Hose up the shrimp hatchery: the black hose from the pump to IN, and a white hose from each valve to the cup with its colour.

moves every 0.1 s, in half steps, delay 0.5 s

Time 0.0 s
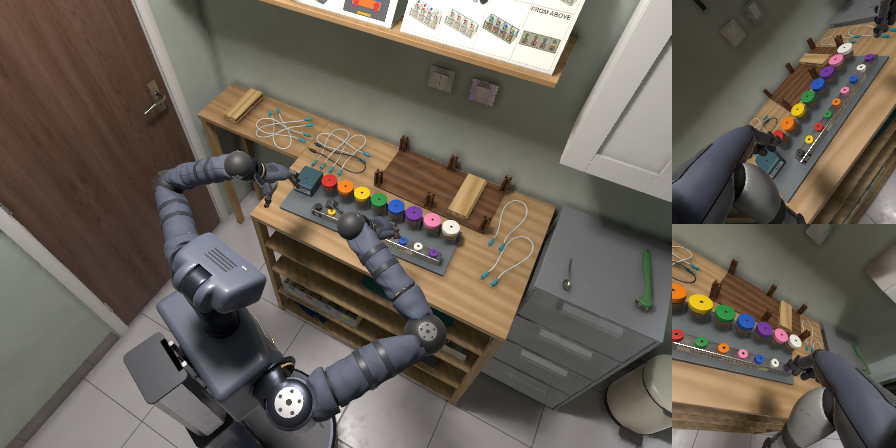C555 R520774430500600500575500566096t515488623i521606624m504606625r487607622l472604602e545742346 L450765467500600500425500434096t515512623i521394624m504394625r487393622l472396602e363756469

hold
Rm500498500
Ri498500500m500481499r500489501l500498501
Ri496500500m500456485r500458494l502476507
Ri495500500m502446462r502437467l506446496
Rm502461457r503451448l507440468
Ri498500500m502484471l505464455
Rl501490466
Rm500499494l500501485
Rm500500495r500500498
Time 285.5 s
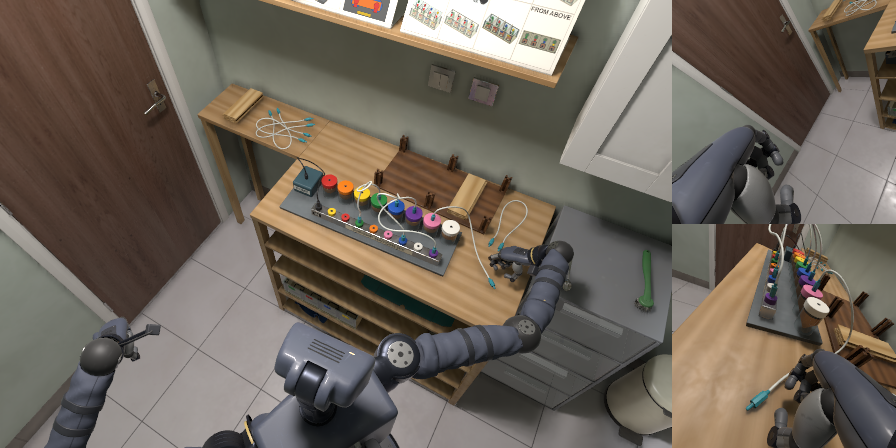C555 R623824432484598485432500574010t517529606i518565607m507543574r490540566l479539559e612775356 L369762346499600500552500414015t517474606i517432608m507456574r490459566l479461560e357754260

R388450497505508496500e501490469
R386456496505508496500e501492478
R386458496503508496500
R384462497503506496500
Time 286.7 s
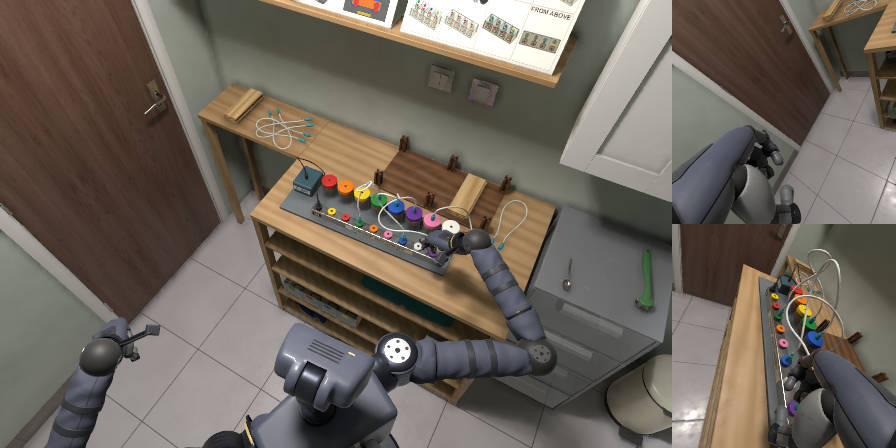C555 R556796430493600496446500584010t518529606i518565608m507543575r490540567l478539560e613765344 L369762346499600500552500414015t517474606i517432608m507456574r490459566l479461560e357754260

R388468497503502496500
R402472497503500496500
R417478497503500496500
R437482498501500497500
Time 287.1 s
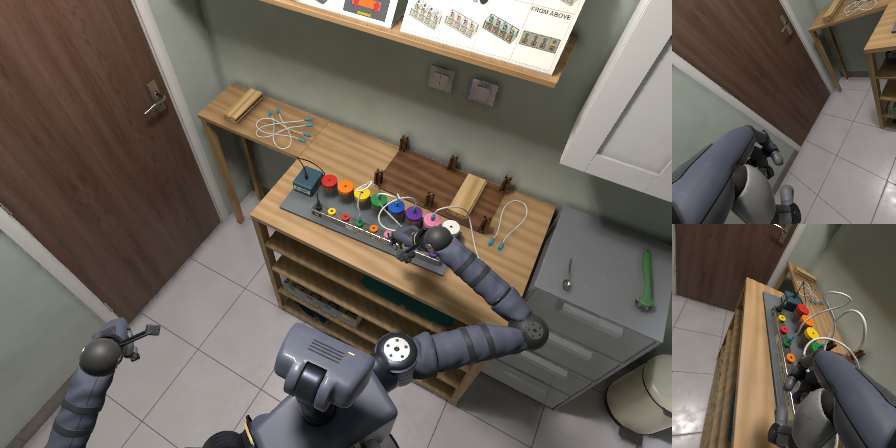C555 R534790429496600498448500585010t518529606i518565608m507543575r490540567l478539560e610764363 L369762346499600500552500414015t517474606i517432608m507456574r490459566l479461560e357754260

R455486499501500497500
R477492498
hold
hold
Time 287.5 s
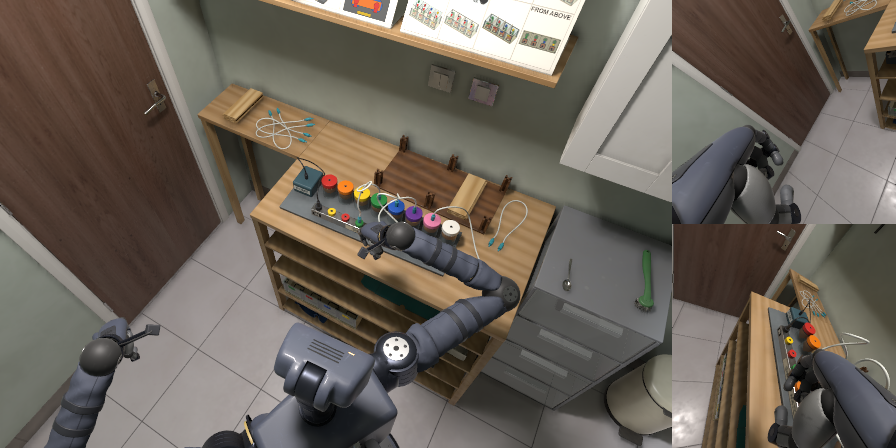C555 R511783429499600500449499586010t518529606i518565608m507543575r490540567l478539560e598768389 L368762346499600500552500414015t517474606i517432608m507456574r490459566l479461560e357754260

hold
R500500500
R498492501e500490500 L500492500e500492500
R500476500e500474500 L500476500e500478500
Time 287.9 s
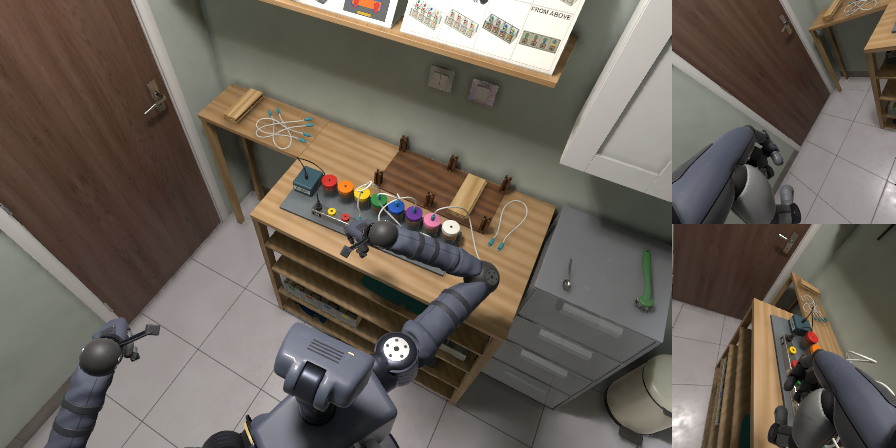C555 R507782429500600500449500586010t518529606i518565608m507543575r490540567l478539560e592769397 L368762346499600500552500414015t517474606i517432608m507456574r490459566l479461560e357754260

R500460500e498464501 L500460500e499464503
R502450499e497458504 L502448499e500456504
R500456500e497462504 L500456500e499460503
R500460500e498462501 L500460500e500462500
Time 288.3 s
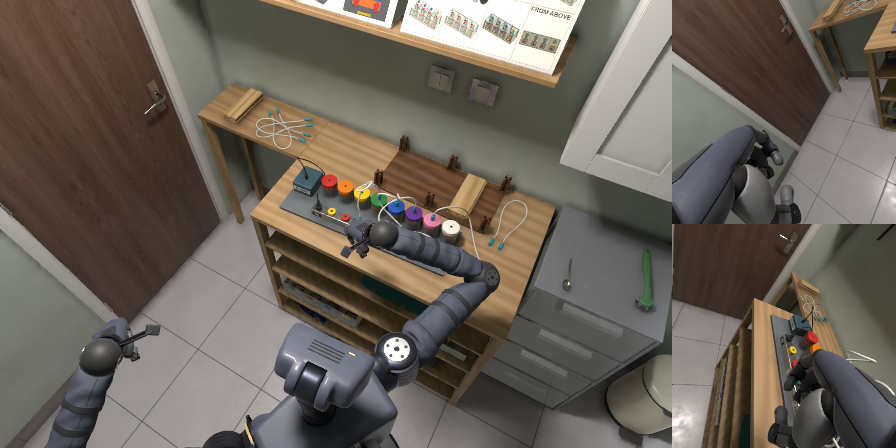C555 R507781429500600500449500586010t518529606i518565608m507543575r490540567l478539560e592769397 L369761346499600500552500414015t517474606i517432608m507456574r490459566l479461560e357754260

R500466500e500464500 L499466498e499464498
R500460500e500460500 L499460498e500460500
R500458500e500456500 L500458500e500458500
R500458500e500458500 L500460500e500460500
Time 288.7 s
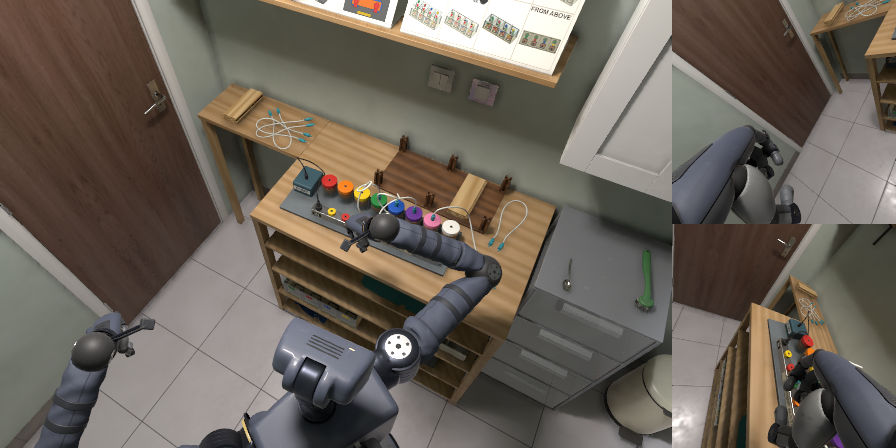C555 R507771429500600500449500586010t518529606i518565608m507543575r490540567l478539560e591761398 L369751346499600500552500414015t517474606i517432608m507456574r490459566l479461560e357746261

R500466500e503462496 L500468500e501464497
R500480500e506468493 L500480500e499472494
hold
hold
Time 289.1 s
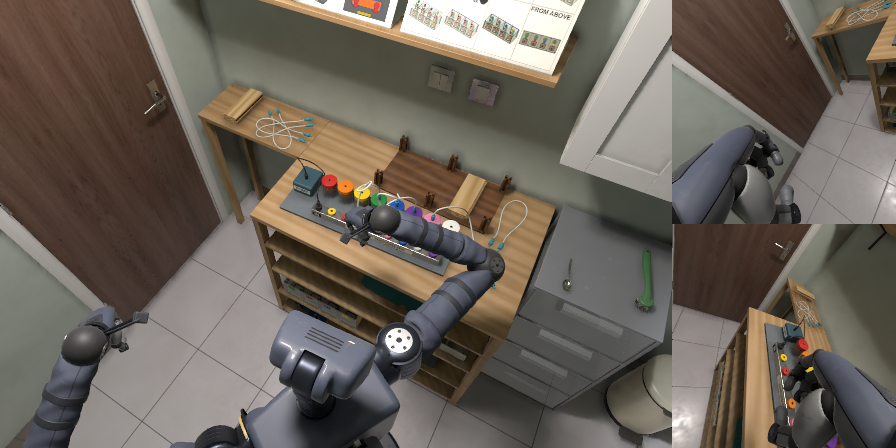C555 R507762429500600500449500586010t518529606i518565608m507543575r490540567l478539560e591752398 L369743346499600500552500414015t517474606i517432608m507456574r490459566l479461560e357737261

hold
hold
hold
B500500498
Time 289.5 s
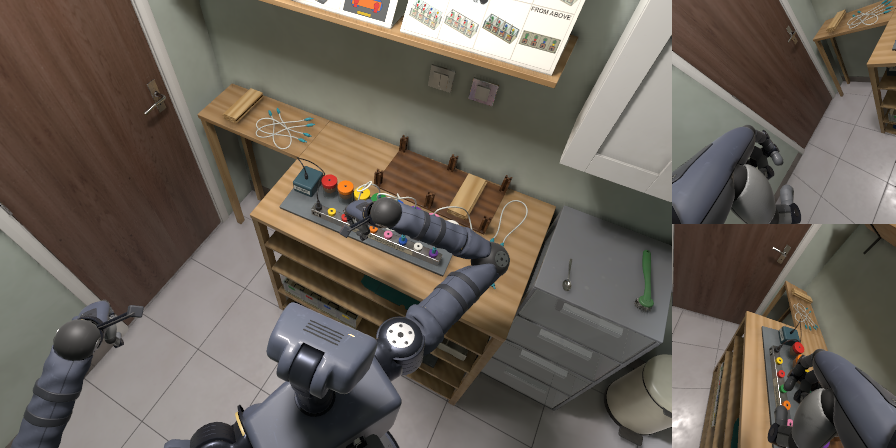C555 R507759429500600500449500586010t518529606i518565608m507543575r490540567l478539560e592746397 L369739346499600500552500414015t517474606i517432608m507456574r490459566l479461560e356731260

B500500492
B500500482
B500500472
R503500501 B500500463
R504500500 L504498503 B500500454
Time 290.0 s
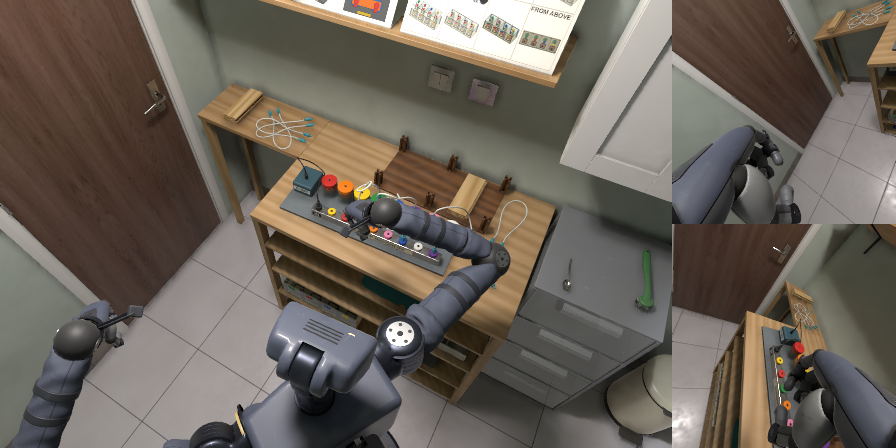C555 R507759429500600500449500586010t518529606i518565608m507543575r490540567l478539560e592746397 L369739346499600500552500414015t517474606i517432608m507456574r490459566l479461560e356731260

B500500446
B500500440
B500500434
L501500502 B500500428
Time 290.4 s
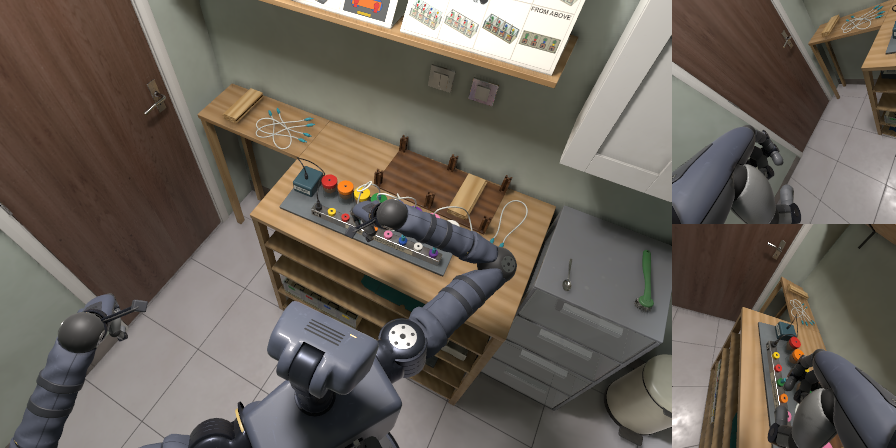C555 R515759428500600500454500589010t518529606i518565608m507543575r490540567l478539560e599746389 L372739353499600500546500411015t517474606i517432608m507456574r490459566l479461560e354731270

R502500499 B500500423
B500500420
B500500418
B500500417
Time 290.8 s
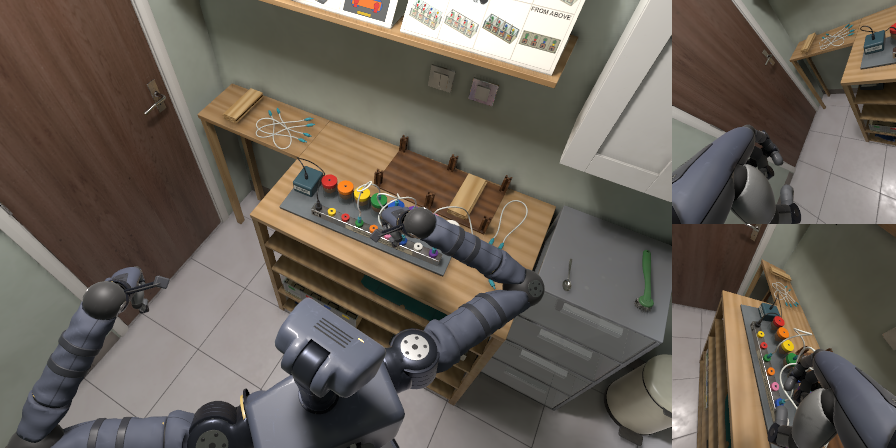C555 R536759422500600500469500595010t518529606i518565608m507543575r490540567l478539560e614746369 L383739372499600500531500405015t517474606i517432608m507456574r490459566l479461560e351731295

B500500417
B500500418
B500500421
B500500424
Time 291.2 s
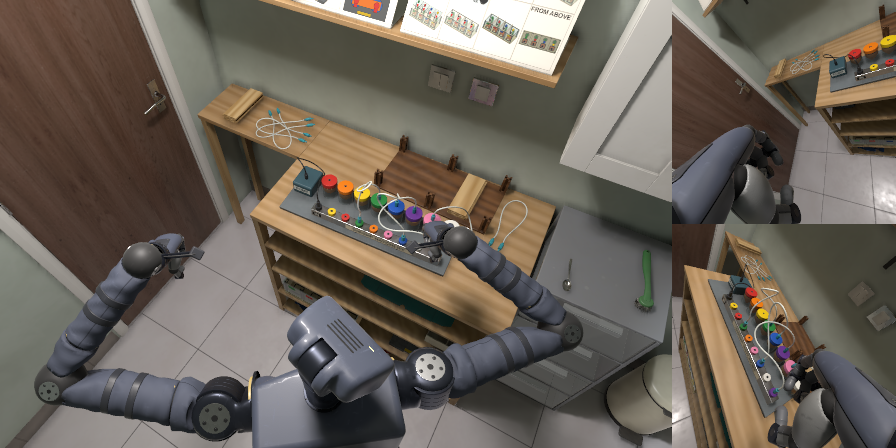C555 R563759408500600500492500600010t518529606i518565608m507543575r490540567l478539560e627746338 L403739395499600500509500400015t517474606i517432608m507456574r490459566l479461560e355731328

B500500428
B500500433
L498500499 B500500440
B500500448
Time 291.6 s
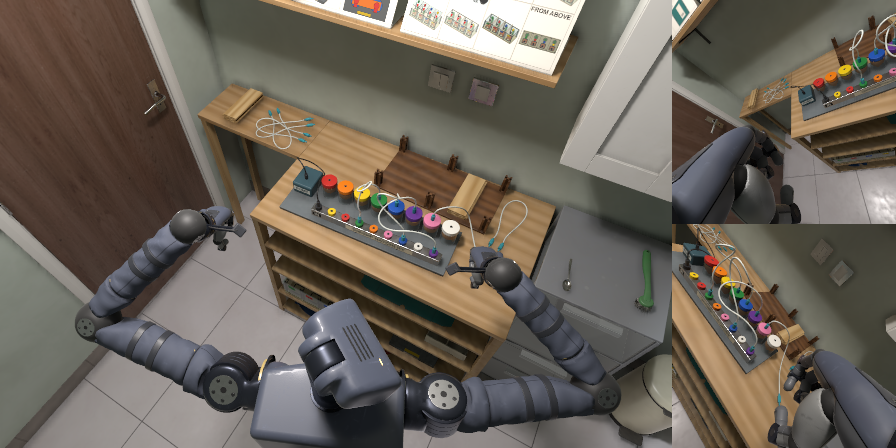C555 R591759385500600500519500598010t518529606i518565608m507543575r490540567l478539560e633746304 L433739416499600500481500402015t517474606i517432608m507456574r490459566l479461560e366731360

B500500456
L498500500 B500500464
R500500502 B500500473
L498500500 B500500482
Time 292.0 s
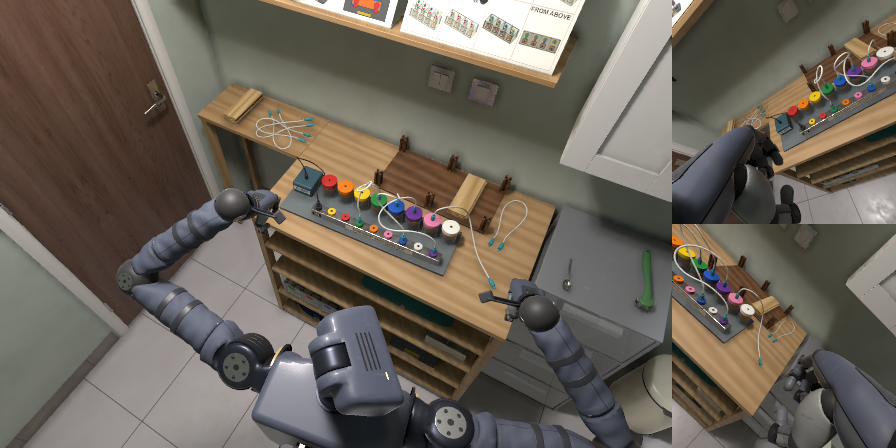C555 R606759363500600500538500592010t518529606i518565608m507543575r490540567l478539560e631746276 L458739425499600500462500407015t517474606i517432608m507456574r490459566l479461560e381731383

R498500504 L496500500 B500500492
B505500498
B516500501
B530500501
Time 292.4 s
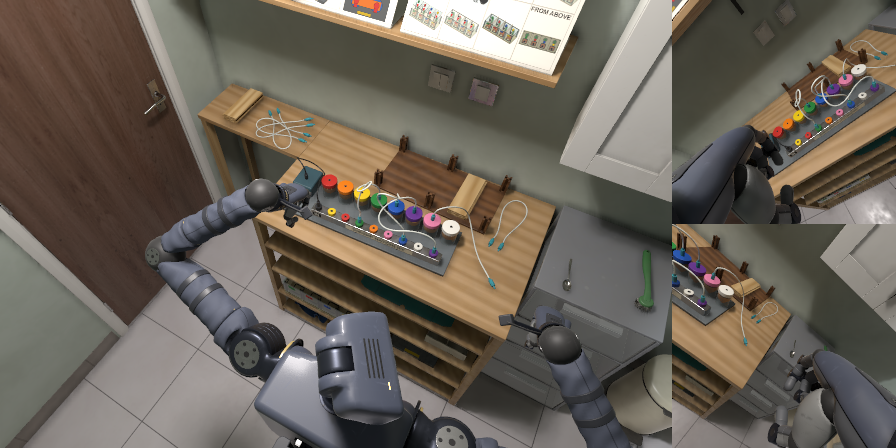C555 R613759351500600500547500588010t518529606i518565608m507543575r490540567l478539560e628746260 L471739428499600500453500412015t517474606i517432608m507456574r490459566l479461560e391731395

B542500500
B552500500
B559500500
B563500500
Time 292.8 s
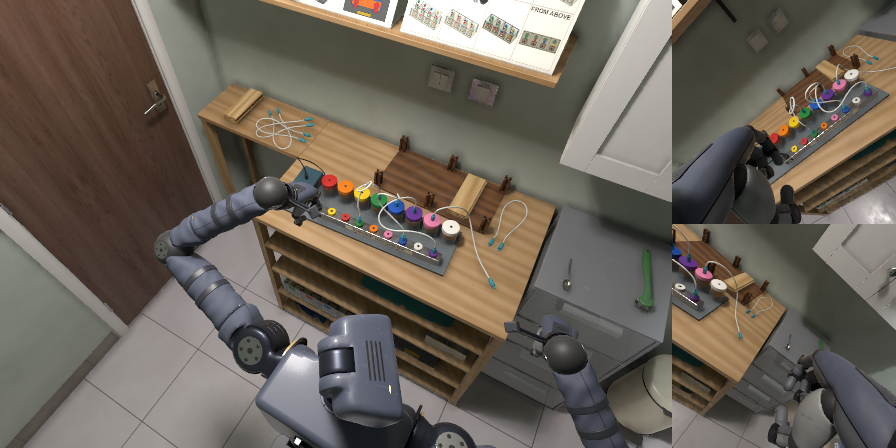C555 R614759349500600501550499587010t518529606i518565608m507543575r490540567l478539560e629746261 L474739429500600501451500413015t517474606i517432608m507456574r490459566l479461560e394731399

B564500500
B562500500
B556500500
B547500500
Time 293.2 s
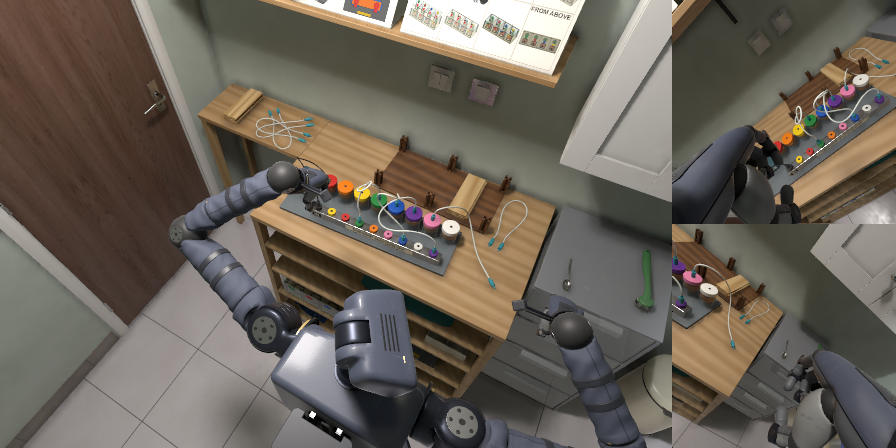C555 R624759366500600500549499587010t518529606i518565608m507543575r490540567l478539560e639746280 L484739446499600501451500413015t517474606i517432608m507456574r490459566l479461560e404731417

B536500500
B523500500
B510500501
B502500510
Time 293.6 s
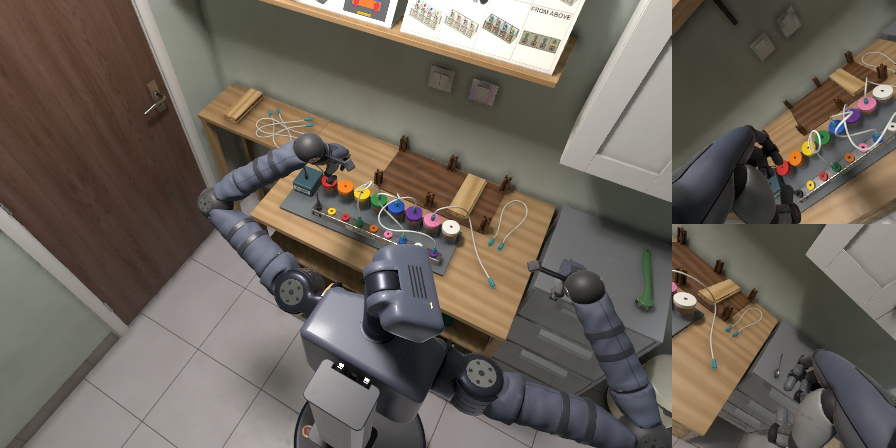C555 R639759392500600500549500587010t518529606i518565608m507543575r490540567l478539560e652746302 L498739472499600500451500413015t517474606i517432608m507456574r490459566l479461560e417731440

B499500527
L496498498 B499500545
R497500506 L496502504 B500500557
B500500562
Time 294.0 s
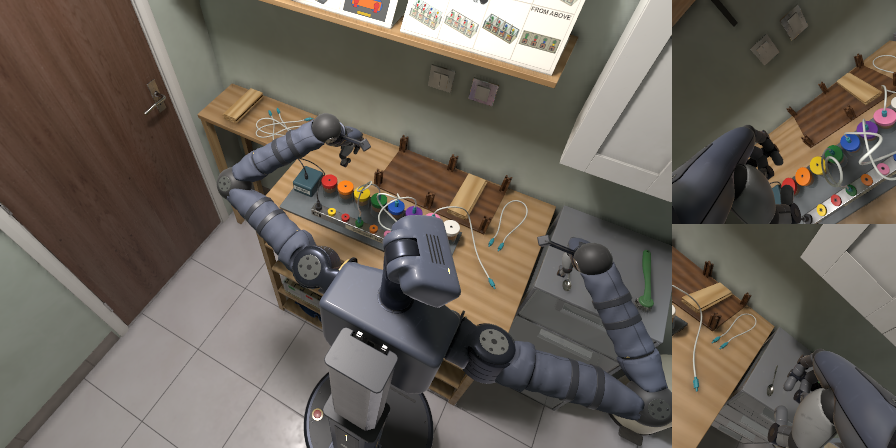C555 R644759402500600500549500587010t518529606i518565608m507543575r490540567l478539560e658746312 L504740482499600500451500413015t517474606i517432608m507456574r490459566l479461560e423731449

L498500502 B500500561
B500500552
B500500536
L503500499 B500500517
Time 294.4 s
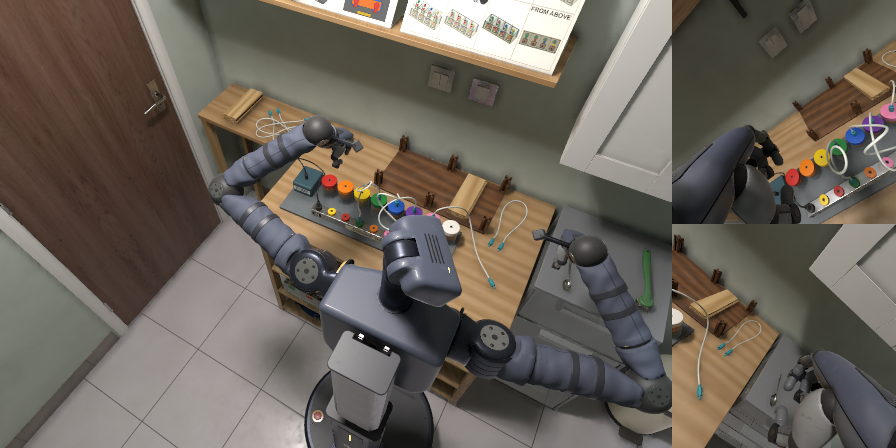C555 R638759412500600501541499591010t518529606i518565608m507543575r490540567l478539560e661746327 L492739478499600500459500409015t517474606i517432608m507456574r490459566l479461560e412731437

R503500499 L506500502
hold
R503500499
hold
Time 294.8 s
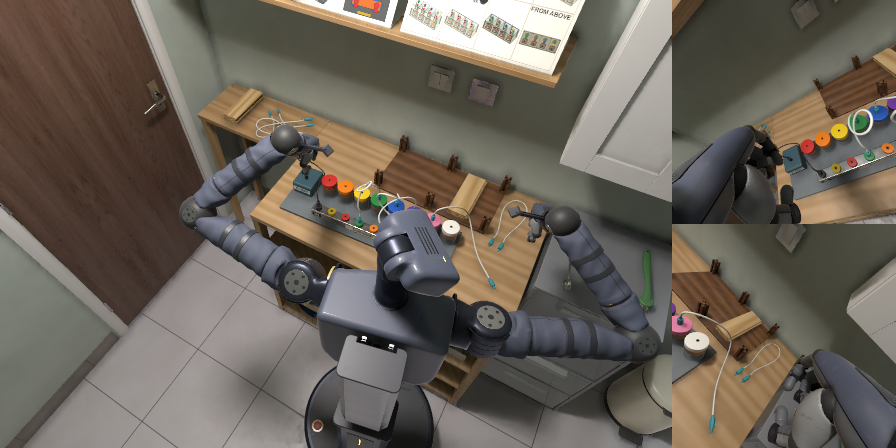C555 R626759431500600500526500597010t518529606i518565608m507543575r490540567l478539560e663746350 L470739472500600500475500403015t517474606i517432608m507456574r490459566l479461560e400732419

hold
hold
hold
hold
